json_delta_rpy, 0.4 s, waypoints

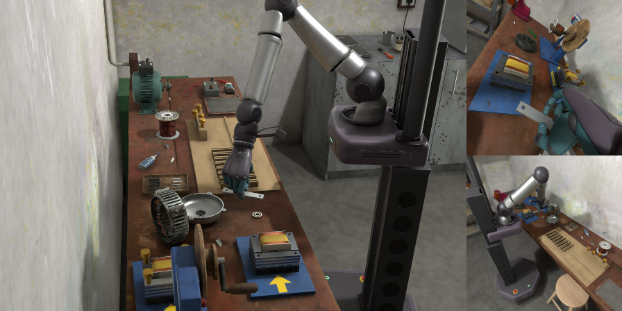R 418 244 133, -1 -4 -100, 24 97 -4, 7, tips 18 31 107, 20 61 109, 6 45 63, -10 42 56, -22 42 51. Base. Camera 387 1650 994, 4 -89 -46, -100 -5 2

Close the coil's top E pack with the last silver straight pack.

{"arm": {"position": {"x": -24.8, "y": 129.1, "z": 0.7}, "rotation": {"roll": -0.8, "pitch": 0.0, "yaw": 15.0}, "grip": 0.00, "thumb": {"thumb_x": 0.7, "thumb_y": 10.8, "thumb_z": -5.2}, "index": {"index_x": 1.0, "index_y": -12.3, "index_z": -6.9}, "middle": {"middle_x": 0.0, "middle_y": 0.0, "middle_z": -0.1}, "ring": {"ring_x": 0.3, "ring_y": -0.2, "ring_z": 0.3}, "little": {"little_x": 0.4, "little_y": 0.0, "little_z": -0.2}}, "base": {"forward": 0.1, "left": -0.1, "turn_left": 0.0}}
